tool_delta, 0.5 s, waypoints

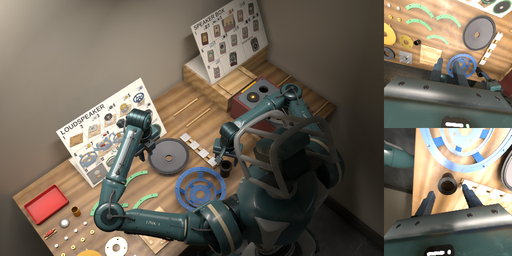R 140 1320 790, 1 100 0, -96 1 27, 66. L -167 1119 696, 0 100 1, 69 0 72, 26. Base. Camera 1430, 0 81 59, 100 0 0

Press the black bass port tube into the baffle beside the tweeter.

R500499530500500501500 L501500500 B500501500
